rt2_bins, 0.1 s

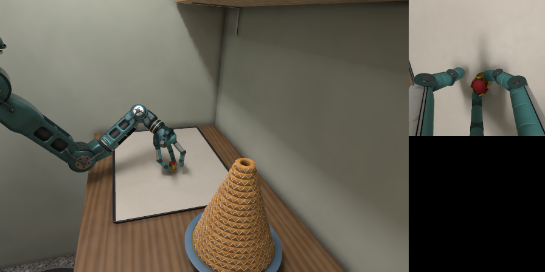R 555 -216 43, 14 -35 -93, -33 87 -37, 34, tips 0 -33 152, 19 11 154, -18 11 154. Base. Camera -3 -859 583, 68 60 -43, 68 -73 7

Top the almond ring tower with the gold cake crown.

0 128 127 136 128 128 128 221 128 128 128 128 128 128 128 128 128 128 128 128
